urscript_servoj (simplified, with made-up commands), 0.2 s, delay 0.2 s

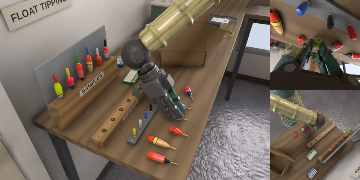R joints 125 27 35 94 -34 -84 34, 673 -192 841, -57 0 -82, 0 -100 0, 19. Torso joints 487. Camera 603 321 1333, 29 -73 -62, -94 -35 -3
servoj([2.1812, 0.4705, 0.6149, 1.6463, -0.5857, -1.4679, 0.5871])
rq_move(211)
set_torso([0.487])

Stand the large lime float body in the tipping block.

servoj([2.2968, 0.4667, 0.6193, 1.7420, -0.7109, -1.2566, 0.7065])
rq_move(224)
set_torso([0.489])
